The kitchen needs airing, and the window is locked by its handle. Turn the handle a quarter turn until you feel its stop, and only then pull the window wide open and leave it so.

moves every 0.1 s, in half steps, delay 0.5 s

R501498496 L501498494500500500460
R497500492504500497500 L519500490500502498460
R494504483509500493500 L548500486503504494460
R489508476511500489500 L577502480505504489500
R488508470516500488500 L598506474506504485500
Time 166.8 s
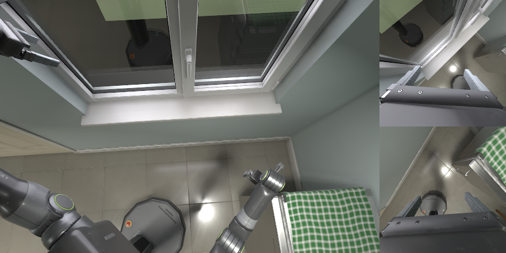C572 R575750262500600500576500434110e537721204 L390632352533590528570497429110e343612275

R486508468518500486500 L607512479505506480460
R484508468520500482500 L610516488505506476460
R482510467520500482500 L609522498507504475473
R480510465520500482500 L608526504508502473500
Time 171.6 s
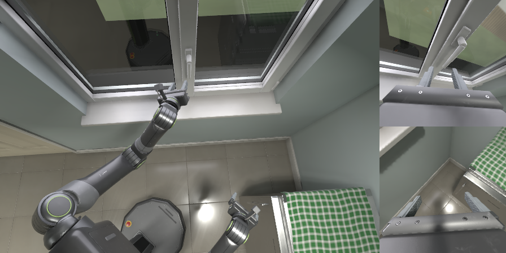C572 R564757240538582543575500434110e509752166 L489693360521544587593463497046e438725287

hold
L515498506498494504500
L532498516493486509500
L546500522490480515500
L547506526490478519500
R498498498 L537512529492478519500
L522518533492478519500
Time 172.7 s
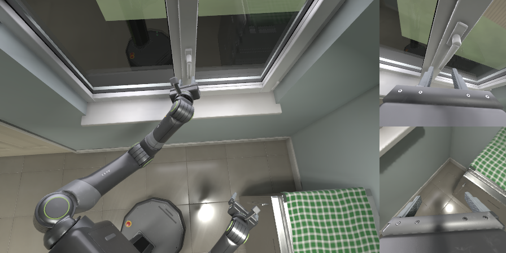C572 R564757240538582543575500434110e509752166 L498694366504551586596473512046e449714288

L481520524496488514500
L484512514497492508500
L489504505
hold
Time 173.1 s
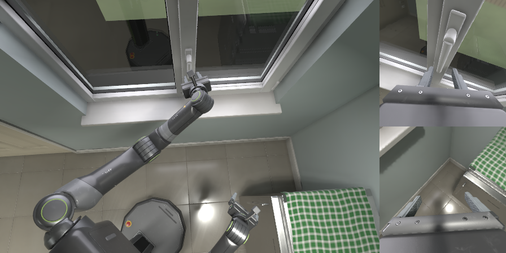C572 R564756240538582543575500434110e509752166 L501700374481555581595489530046e456700291

L495498495500500500500
hold
L496498498500500500460
L496498498500500500460
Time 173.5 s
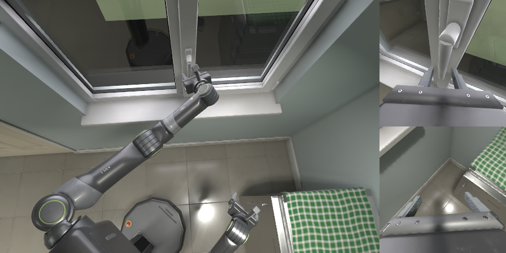C572 R564756240538582543575500434110e509752166 L498705380466555577591500540046e459690293

L496498498500500500460
hold
L495498495500500500460
L495498495500500500470
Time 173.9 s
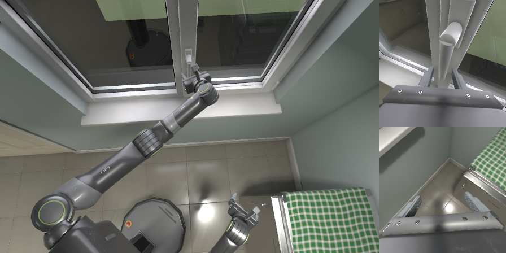C572 R564756240538582543575500434110e509752165 L497705380466555576591500541046e459689293

hold
hold
L499498496500500498500
L506498497501500490500
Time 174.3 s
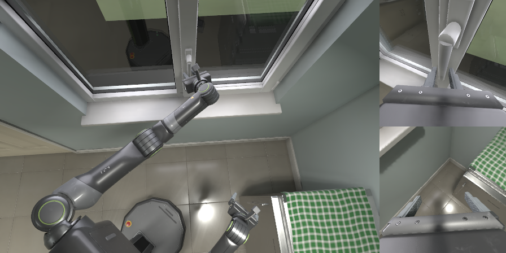C572 R564756240538582543575500434110e509752165 L498705380466555576591500541023e459689294

L514498498501500478500
L526496499502502466500
L538494501506500456500
L548492500506500452500
L552488501506502450500
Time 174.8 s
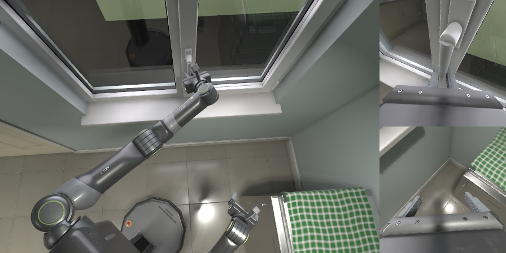C572 R564756240538582543575500434110e509752166 L497705380466555576591500541016e459689294

L552486501506502450500
L550482500506502452500
L548478500506502452500
L548476500506502452500
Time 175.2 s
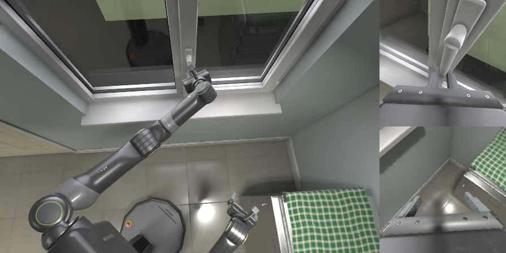C572 R563756240538582543575500434110e509752166 L500705381475559576589484542018e459689294

L546472500506502452500
L542468499508502453500
L540466499508500453500
L540462499508500453500
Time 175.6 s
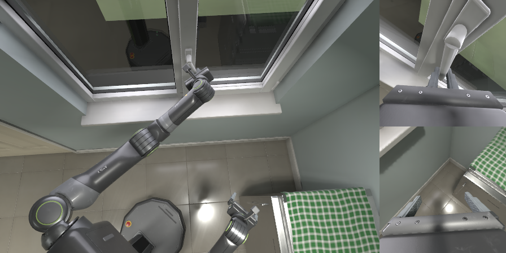C572 R563756240538582543575500434110e510752166 L507703381492563578581459542018e457690295

L538460499508502451500
L536458499508502451500
L533454498508500451500
L531452498508500451500
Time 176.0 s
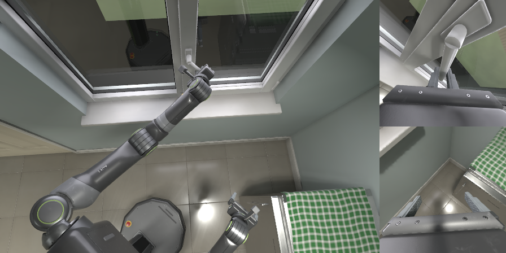C572 R564756240538582543575500434110e510752166 L512700381508561579567438541018e455693296

L529450498508500451500
L527448497508500451500
L523446497508500451500
L519444496506500450500
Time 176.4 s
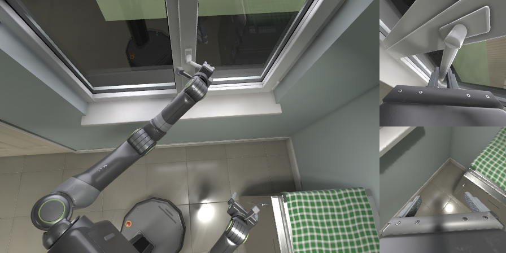C572 R564756240538582543575500434110e509752166 L517696382523556580548422540018e453696296

L515440496507498448500
L511436495508498451500
L506432497508500457500
L501428496509500463500
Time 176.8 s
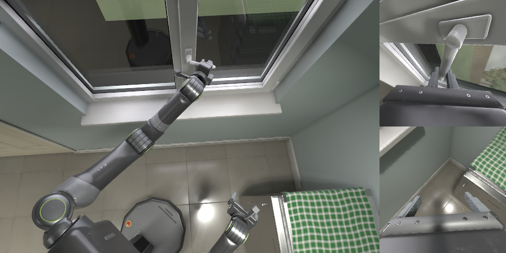C572 R564756241538582543575500434110e509752166 L521690382537546581526412539018e450699297

L499436496508500473500
hold
L497444494
L495444493
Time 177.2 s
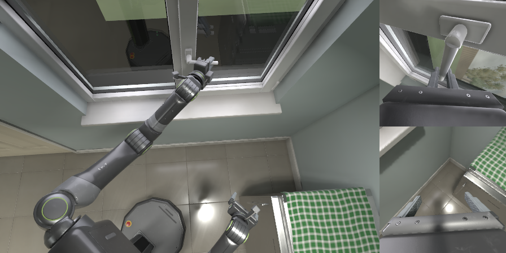C572 R564756241538582543575500434110e509752166 L522684382547535581502408538018e447702298

hold
R497496494 L497446492512498487500
L500464484510494497500
L502482470507492505500
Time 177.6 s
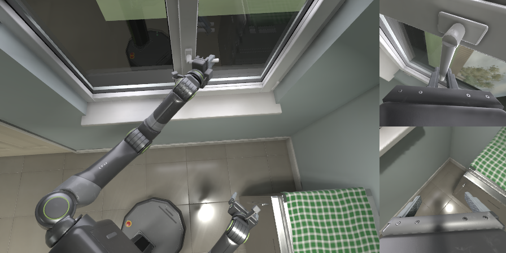C572 R564757241537582543575500434110e509752165 L523681382550531581494408539017e446703299

L506486452503486504500
L510488439500482502500
R499498494 L514488425496478501500
L521488416494476501500
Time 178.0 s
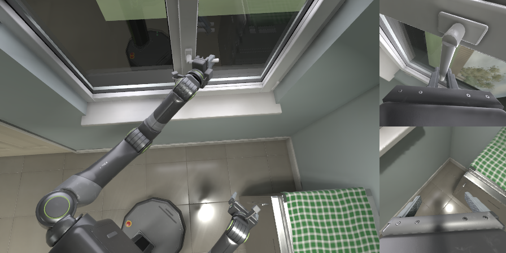C572 R564757241537582543575500434110e509752165 L523681382550532581495408539017e446703298

L528488407490474499500
L533488401488472497500
L541488400488472497500
L545488403490472497500
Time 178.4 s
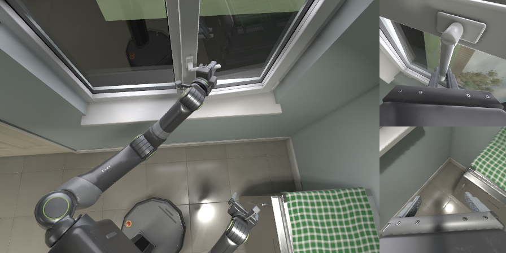C572 R564757240538582543575500434110e509752165 L525681373539533586493408538016e451705293

L550488406491474495500
L552488410493476493500
L546492425495482493500
L538494442497488494500
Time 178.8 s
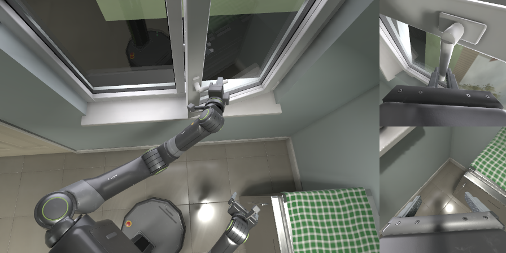C572 R564757241537582543575500434110e509752165 L531682354521538590483411542017e464704279

L523492463499494496500
L511492477
R494496499 L500492488500502498500
hold
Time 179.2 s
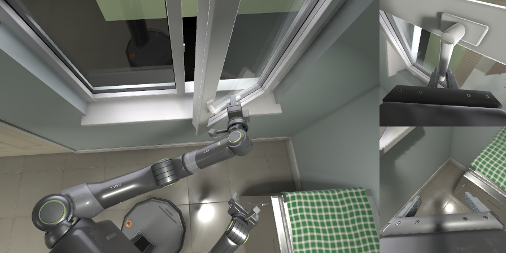C572 R564757240537582543575500434110e509752165 L543682335503543590471414542017e476691266

hold
hold
L495498495502504500534
hold
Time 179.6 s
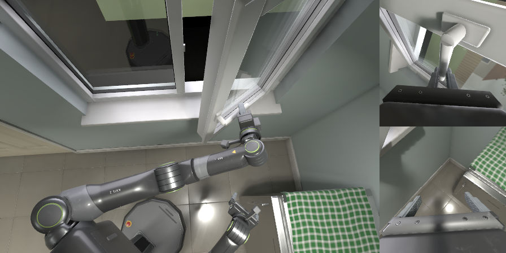C572 R564757240537582543575500434110e509752166 L548682329498545590466416541016e480680262

hold
hold
hold
hold
hold
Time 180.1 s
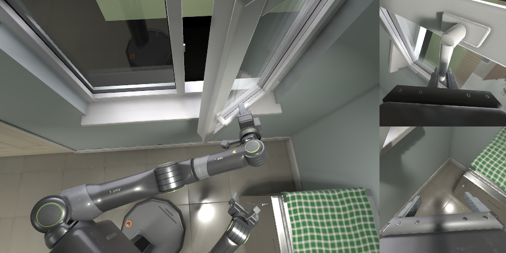C572 R564757240537582543575500434110e509752165 L548682329499544590466416541016e481680262

hold
L494500499496504499500
L497496494492512499500
L500494488488520498500
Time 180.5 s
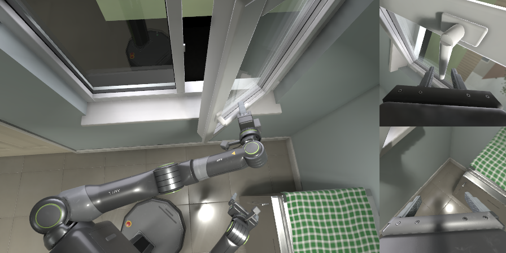C572 R564756240538582543575500434110e509752165 L549681328500544590466415541049e481680262

L500492484484526500500
L499488480484532500500
L495484477486534498500
L489484472488532497500
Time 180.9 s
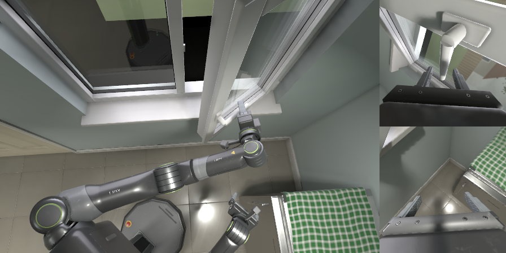C572 R564757240537582543575500434110e509752166 L549682328501545589467416543050e480681262

L482482469490532497500
L476480465492534497500
L473482462494534497500
L469484460496534498500
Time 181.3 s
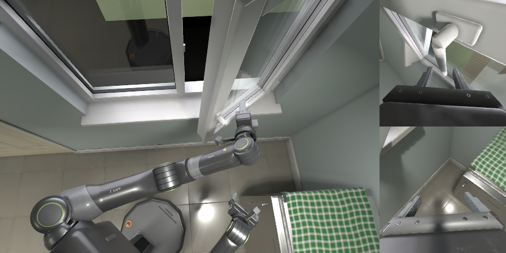C572 R564756240537582543575500434110e509752166 L550680325518554582476421557050e478687263

L465486459499534496500
L459490458499534496500
L451498459499534494500
L442504464501534494500
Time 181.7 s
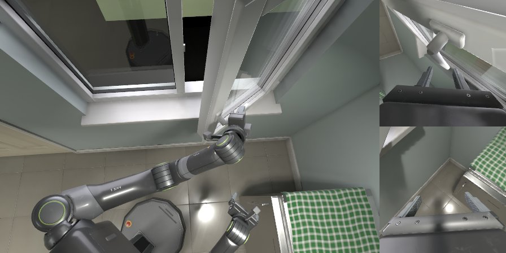C572 R564756240537582543575500434110e509752166 L547677318539559570491426567050e475695264

L433512471505534495500
L424520480507534493500
L416526491509532495500
L412530511510528499500
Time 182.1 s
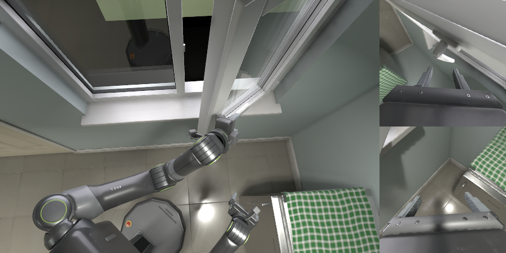C572 R564756240537582543575500434110e509752166 L540674309557559557507428569050e472703264

L415532536512524503500
L420532556513518510500
L426528571512514514500
L436520579510514513500
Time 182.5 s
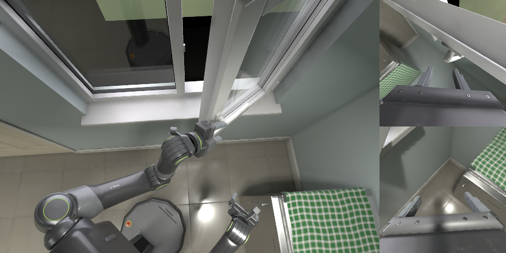C572 R564756240537582543575500434110e509752166 L526676303573554541521424562050e464715267

L447516584508514515500
L473514587506516515500
L503508587502520512500
R500500498 L531506573499522510500
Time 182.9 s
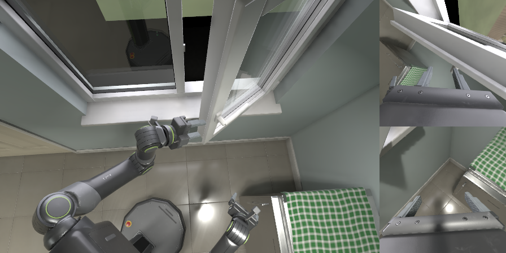C572 R564756240537582543575500434110e509752166 L506684311578553532535420548050e437723289

L551504543499522508500
L550504506499520506500
L534504474498514502500
L522504456498508500500
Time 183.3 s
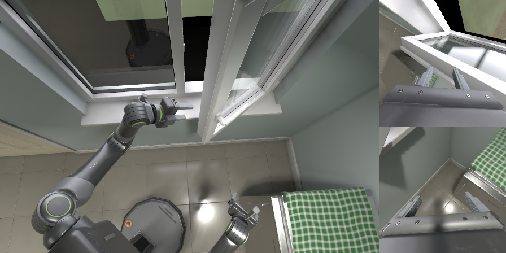C572 R564756240538582543575500434110e509752165 L498688328576559527547421540050e421718302

L521502446498508500500
L530502437498512502500
L541500429498514502500
L554500420498516502500
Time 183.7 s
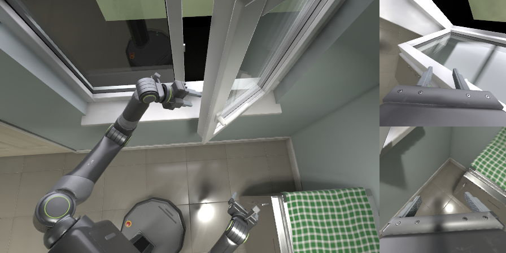C572 R564757241538582543575500434110e509752166 L506689339575564514558425532050e425709306

L563500415496516501500
L571500414496514501500
L573498419496512501500
L576498423496510499500
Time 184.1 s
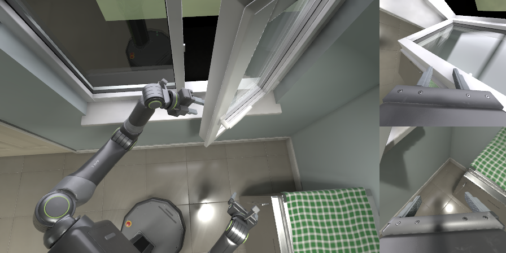C572 R564756241538582543575500434110e509752166 L512690329576565508561426529051e431712302

L578498427496508499500
L579498431496508499500
L581498436496508498500
L584498440
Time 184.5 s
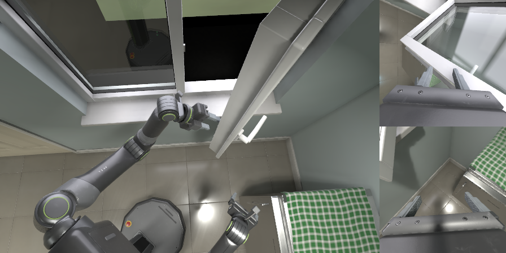C572 R564756240538582543575500434110e509752166 L525691312575566498564427524050e445713292

L588498445
L585498450500502498500
L578498457501502496500
L567498468
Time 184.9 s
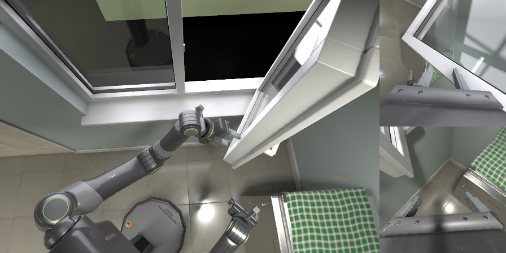C572 R564756240538582543575500434110e509752166 L543691297575566491566428522050e460710279

L555498477501498496500
L542496485
L528496489502498498500
L515498494
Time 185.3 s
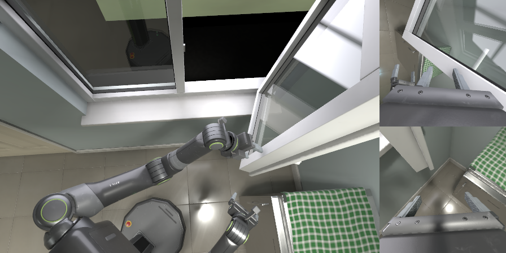C572 R564756240538582543575500434110e509752166 L562691284575565488566428521050e470703269

hold
hold
hold
hold
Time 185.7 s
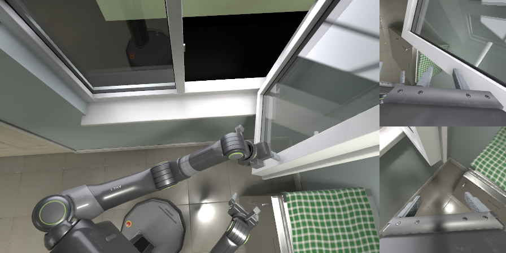C572 R564757240537582543575500434110e509752166 L576691278576564489565427521050e476694264

hold
L492496499
hold
L494496499
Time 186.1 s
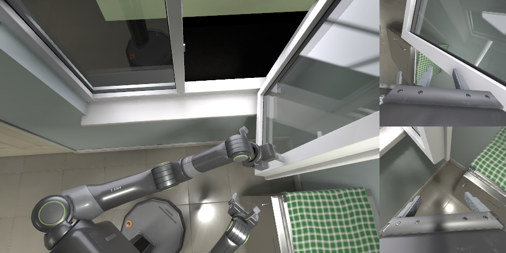C572 R564756240537582543575500434110e509752166 L578691277576564490564426521050e476694264

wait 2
L469498502500500500530
L443496507
L424494511
L414492511
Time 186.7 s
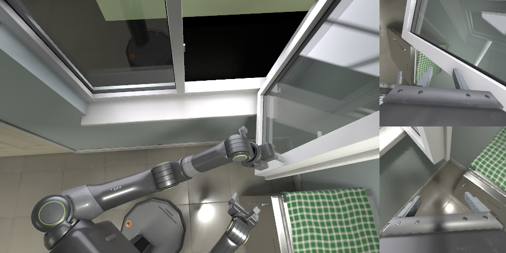C572 R564756240537582543575500434110e509752166 L578690277576564490564426521050e476694264

L412494509
L416494508
L431496507
L449496506
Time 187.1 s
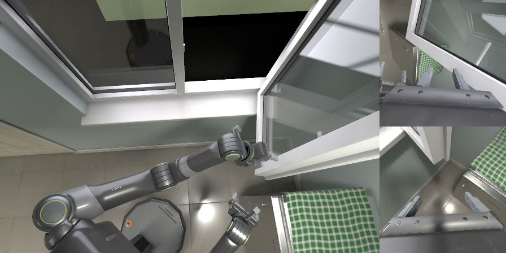C572 R564757240537582543575500434110e509752166 L568690279576564490564426521051e473701265

L471498502
hold
hold
hold
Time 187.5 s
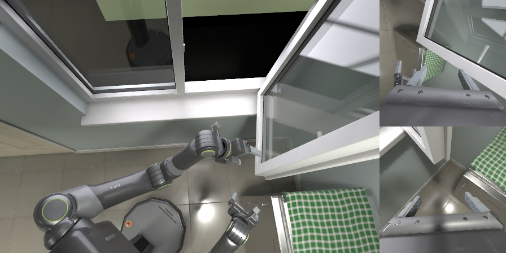C572 R564756240537582543575500434110e509752166 L552689281577564490564426521080e468709266

hold
hold
hold
hold
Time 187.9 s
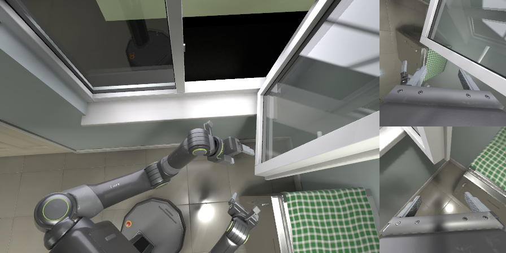C572 R564756240537582543575500434110e509752166 L548689282576564490564426521080e466711267

hold
hold
hold
hold
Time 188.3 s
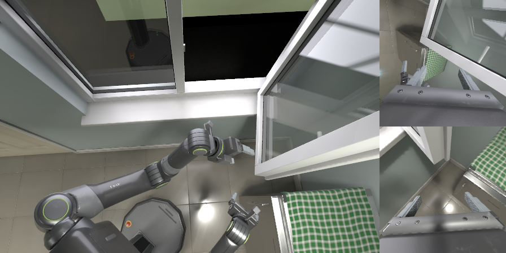C572 R564756240537582543575500434110e509752166 L548689282576564490564427521080e466711267

hold
hold
hold
hold
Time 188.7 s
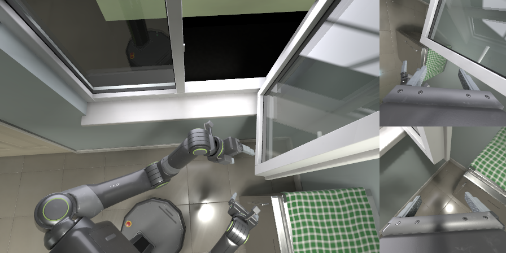C572 R564756240537582543575500434110e509752166 L548689282576564490564427521080e466711267

done
